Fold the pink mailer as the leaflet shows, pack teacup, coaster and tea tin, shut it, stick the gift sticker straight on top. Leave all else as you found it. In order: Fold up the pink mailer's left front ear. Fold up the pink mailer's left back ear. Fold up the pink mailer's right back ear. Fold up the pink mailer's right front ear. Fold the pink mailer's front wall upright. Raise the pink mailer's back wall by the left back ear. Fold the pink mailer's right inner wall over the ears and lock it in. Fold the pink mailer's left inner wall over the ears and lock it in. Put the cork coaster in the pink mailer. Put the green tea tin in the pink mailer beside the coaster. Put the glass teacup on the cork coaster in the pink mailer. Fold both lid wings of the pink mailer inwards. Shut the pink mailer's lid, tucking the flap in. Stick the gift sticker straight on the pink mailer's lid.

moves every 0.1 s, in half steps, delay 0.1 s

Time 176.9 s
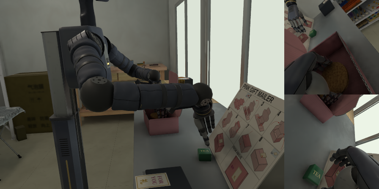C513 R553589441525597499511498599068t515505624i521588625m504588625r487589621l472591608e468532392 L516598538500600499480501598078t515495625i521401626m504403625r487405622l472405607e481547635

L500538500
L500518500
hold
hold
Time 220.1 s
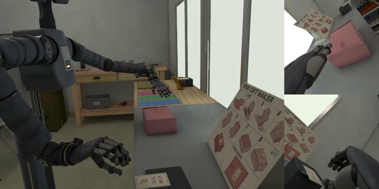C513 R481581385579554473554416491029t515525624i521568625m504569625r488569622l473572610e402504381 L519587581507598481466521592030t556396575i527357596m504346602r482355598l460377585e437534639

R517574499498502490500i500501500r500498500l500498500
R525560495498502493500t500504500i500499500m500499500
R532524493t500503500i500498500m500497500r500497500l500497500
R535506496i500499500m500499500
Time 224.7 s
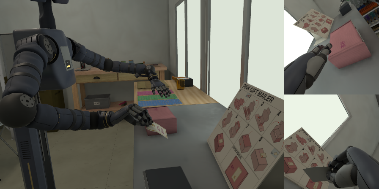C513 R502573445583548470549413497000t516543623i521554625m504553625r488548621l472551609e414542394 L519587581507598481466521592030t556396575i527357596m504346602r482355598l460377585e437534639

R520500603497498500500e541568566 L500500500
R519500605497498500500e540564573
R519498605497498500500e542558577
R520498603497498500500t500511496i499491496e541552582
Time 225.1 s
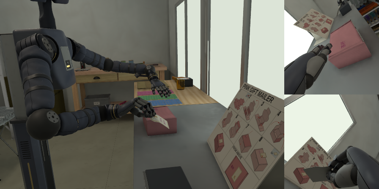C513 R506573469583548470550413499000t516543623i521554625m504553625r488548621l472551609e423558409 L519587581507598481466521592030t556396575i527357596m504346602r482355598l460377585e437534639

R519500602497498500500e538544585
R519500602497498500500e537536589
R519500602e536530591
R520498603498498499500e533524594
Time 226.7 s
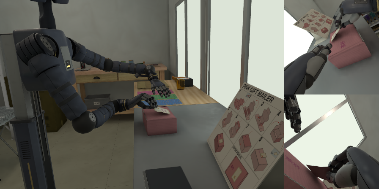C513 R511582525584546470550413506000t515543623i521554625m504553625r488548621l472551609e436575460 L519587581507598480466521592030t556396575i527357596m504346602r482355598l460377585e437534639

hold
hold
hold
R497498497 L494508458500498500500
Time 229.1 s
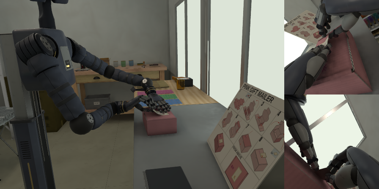C513 R509584525584546471549413506005t516537624i521557624m504558626r488553621l472556609e435575459 L514602549510597477465525590032t556396575i527354594m505343597r482353595l460377585e441545628

R496490499t499495500l500507500 Li499508508m498508509r501506506
R476490498502500501500t499497500 Li499508508m498510510r501505505
R457490495503500503500t498499499i500501500e486508488 L497520503m498509510r501505505
R464484493512500508500t497501500e489506488 Li499507507m496509510r501505505
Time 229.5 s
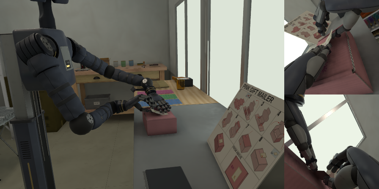C513 R507583525584546471550413505016t517530625i521561625m504561626r488561622l472564609e434576459 L514602549510597476465526590030t556396575i527357597m506345599r482355597l460377585e441545628

R491476492524502512500t499501500e494502492 Li499506507r502505506
R510472495528502516500t500502500 Lm497509510
R518476497526500519500 Lm496510510
R540484499521500525500 Li499505506r502504505
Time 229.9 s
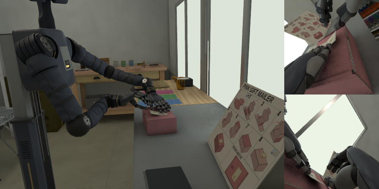C513 R502578524579557478557418492015t514531624i521561625m504561626r488562622l472564609e432576457 L514601549510597476465526590030t556396575i527357598m505345600r482355598l460377585e441545628

R557492501514500527500 Li499505505m496510510
R541498504506500518500 Lm496510510r503504504
R517502501 Li499506506r503503503
Li499504504m496510511
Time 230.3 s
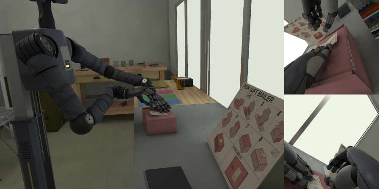C513 R510576524568572485570430484014t515532624i521561625m504561626r488562622l472564609e435575459 L514601549510597476465526590029t556396575i527358598m505346601r482356598l460377585e441546628

hold
Lm496511511
hold
Lm495511511
R506504500 Li500504504r503503504
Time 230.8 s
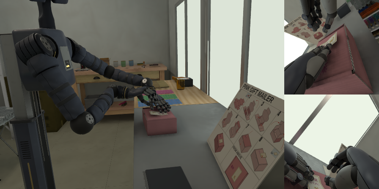C513 R510576524568572485570430484014t515532624i521561625m504561626r488562622l472564609e435575460 L514601549510597476465526590030t556396575i527357598m505346601r482355598l460377585e441546628

Lm495511511
Li500503503m495512512
Lr504505505
hold
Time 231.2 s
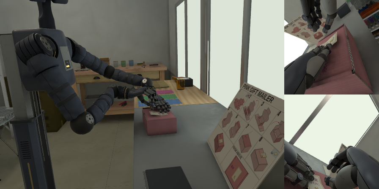C513 R511576524568572485570430484014t515532624i521561625m504561626r488562622l472564609e435575459 L514601549510597476465526590030t556396575i527357598m505346601r482355598l460377585e441546628

R503512500 Lm495513512r504504504
R503534500 Lr504503503
R503548500500502500500e494504498 Lm495513512
R501544498
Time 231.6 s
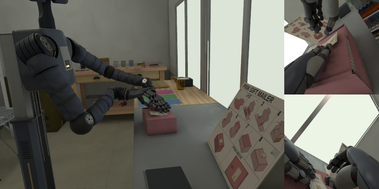C513 R511579524568572485570430484014t515532624i521561625m504561626r488562622l472564609e434576459 L514601549511597476465526590029t556396575i527357598m505346601r482356598l460377585e441546628

R504534498 Li500502503
R503528500 Lm495513513
R503522500 L498522506i500502502r503503503
R504514498500500503500t500495502 Li500502502
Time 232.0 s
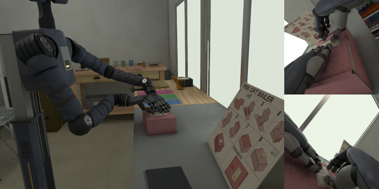C513 R510587524568571484569430483010t515536623i521561625m504561626r488562622l472564609e433576459 L514601549510597476465526590030t556396575i527357598m505346601r482355598l460377585e441546628

R506510500 Lm495514513
Rt500491503 Li500502502
Rt500489503 Lm495514514
Rt500488503 Lm495514514
Rt500486503 Lm495515514
R506500500t500485503 L500518506m495514513
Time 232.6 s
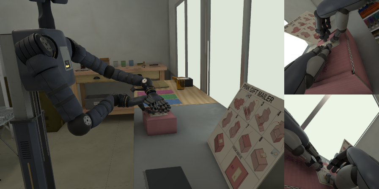C513 R510587524568572484570430483008t515538623i521561625m504561626r488562622l472564609e433576459 L514601549510597476465526590030t556396575i526357597m504346601r482356597l460377585e441546628

R506480500t500484503 L500504503
R503462497t500483503i500502500m500502500r500502500l500501500 L502492501i500501501m495515513r503503503
R499450486 L502482501509502505500i501500500r502502503e515476504
R494448474t500501499i500504500m500504500r500504500l500504500 L502466507i500498498r499498499e514470509
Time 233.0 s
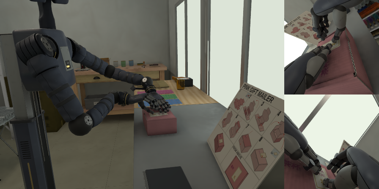C513 R511583524567572484570431483023t515524626i521562625m504562626r488562622l472564609e434576459 L514600548509597478465524591027t556396575i526359599m503349605r485358600l460377585e442544628

R490452463t500506498 L501444517i500498498m498509508r497497497e507464519
R486452457t500504498i500505500m500505499r500505500l500505500 L503434534m502499500
R483452455m500503500e504492461 L504450561m504492493
R483454455t500497500i500505500m500505500r500505500l500505500e505490460 L505468580m504490492
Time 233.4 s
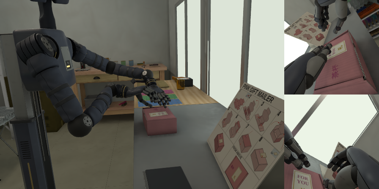C513 R509572516567572484570431483025t515526624i521566625m504566625r488567622l472569609e434575453 L514589552508598480465521591023t556396575i527357597m500360614r483356598l460377585e442538632

R486454454e503490463 L509474589m503490491
R490462463 L508476590m501494494
R493480481 L508476590
L505480575
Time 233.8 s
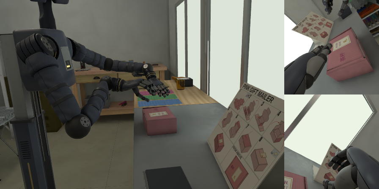C513 R506562506567572485570431483033t515523624i521571625m504571625r488571622l472573609e435573445 L516582571508598480465521591029t556396575i527357597m504348604r482355598l460377585e437533639

R500500500 L503490539
hold
hold
hold
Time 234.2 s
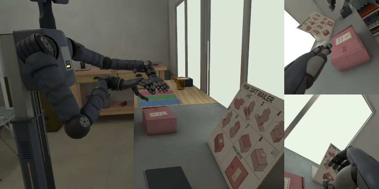C513 R505561506567572484570431484033t515523624i521571625m504571625r488571622l472574609e435573444 L516580582507598480465521591029t556396575i527357597m504347602r482355598l460377585e434531642

hold
hold
R499498502
R497498500
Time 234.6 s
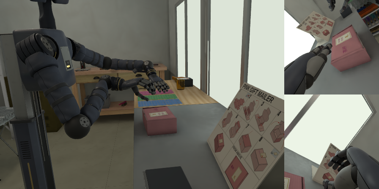C513 R505561506567572484570431483033t515523624i521571625m504571625r488571622l472574609e435573444 L516580581507598481465521591029t556396575i527357597m504347602r482355598l460377585e434531642

hold
hold
hold
R531520519500484503500
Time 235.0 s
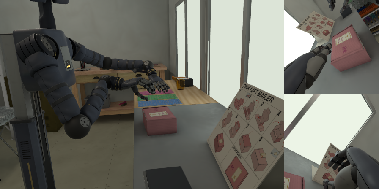C513 R505561506568572484570431483033t515523624i521571625m504571625r488571622l472574609e435573445 L516580581507598481465521591029t556396575i527357597m504347602r482355598l460377585e434531642

R564540536500468506500
R577548539500464506500e528476474
R577548539500464506500e532472477
R571550539500464506500e530474483
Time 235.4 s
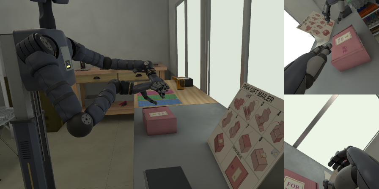C513 R518569514567575498575433499033t515523624i521571625m504571625r488571622l472574609e438570441 L516580581507598481465521591029t556396575i527357597m504347602r482355598l460377585e434531642

R563550534500468506500e526480491
R537554521502480504500e510492498
R514554509e493504502
R503542503
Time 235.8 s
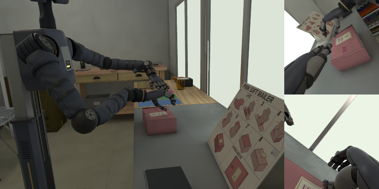C513 R529581520563577511576436513033t515523624i521571625m504571625r488571622l472574609e443566439 L517580581507598481465521591029t556396575i527357597m504347602r482355598l460377585e434531642

R499528502501498498500
R498516499
Rt500495501
Rt500492501
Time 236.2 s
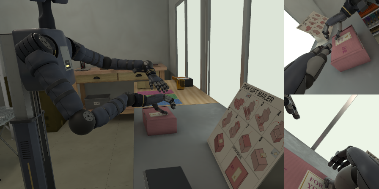C513 R528585521564576512575435514028t515528623i521571625m504571625r488571622l472574609e441568440 L516579581508598481465521591029t556396575i527357597m504347602r482355598l460377585e434531642

Rt500491502
Rt500490502
Rt500489502
R503506500t500488502
R503484500t500487502
R501460496t501484502i500502500m500502500r500502500l500502500
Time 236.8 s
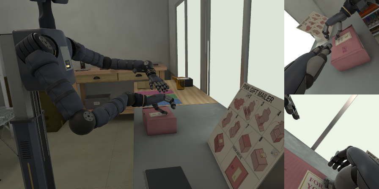C513 R529585521563576512575435514030t515526624i521571625m504571625r488571622l472574609e442567440 L516580581507598481465521591029t556396575i527357597m504347602r482355598l460377585e434531642

R490448487
R477452475500498500500t500499499i500504500m500504500r500504500l500504500e503482463
R469460466500496500500t499503499i500504500m500504500r500504500l500504500
R465466460500494500500t499502499i500505500m500505500r500505500l500505500
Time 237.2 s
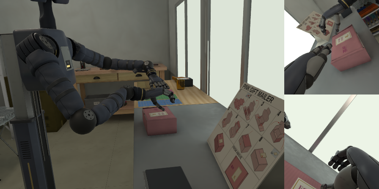C513 R527576518563577512575436514045t516513625i521573625m504573625r488574622l472576609e443565435 L516580581507598480465521591029t556396575i527357597m504347602r482355598l460377585e434531642

R464468456500494500500t500499500i500504500m500504500r500504500l500504500
R462468458500496500500t500498500i500504500m500504500r500504500l501504500
R462468458500496500500t500496500i500504500m500504500r500505500l501504500
R462468458500496500500
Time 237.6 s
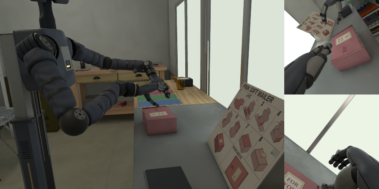C513 R519568509563576515575436517050t515514625i521579625m504579625r488579622l472582610e439561423 L516580581507598481465521591029t556396575i527357597m504347602r482355598l460377585e434531642

R464470459500494500500t500495500i500505500m500505500r500505500l500505500
R467472462t500496500l500503500
R478482476499498502500l500502500
hold
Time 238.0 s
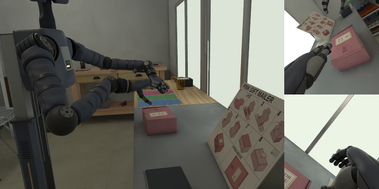C513 R511561499562576517574435520060t515509625i521584625m504584625r488585622l473588610e433555412 L516580581507598481465521591029t556396575i527357597m504347602r482355598l460377585e434531642

hold
Rl500501499
Rl499502499
hold
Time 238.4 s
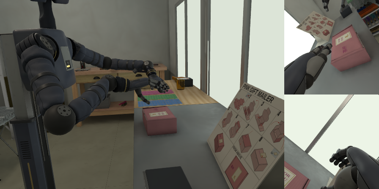C513 R510561499562577517574436520062t515508625i521585625m504585625r488586622l473588610e433555411 L516580581507598481465521591029t556396575i527357597m504347602r482355598l460377585e434531642

Rl499502499e504494495
R501500498l500502499
hold
hold
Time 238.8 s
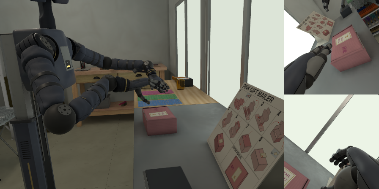C513 R510561498562577516574436520062t515508625i521585625m504585625r488586622l473586610e433554410 L516580581507598481465521591029t556396575i527357597m504347602r482355598l460377585e434531642

hold
hold
hold
hold
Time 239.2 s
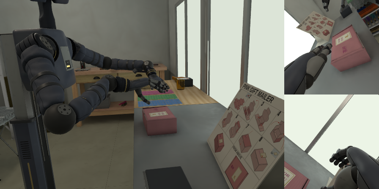C513 R510561498562577517574436520062t515508625i521585625m504585625r488586622l473585610e433554410 L516580581507598481465521591029t556396575i527357597m504347602r482355598l460377585e434531642

hold
hold
hold
hold
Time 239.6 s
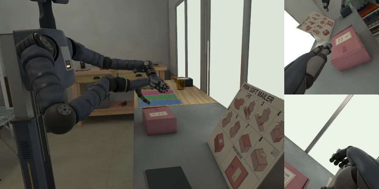C513 R510561498562577517574436520062t515508625i521585625m504585625r488586622l473585610e433554410 L516580581507598481465521591029t556396575i527357597m504347602r482355598l460377585e434531642

done
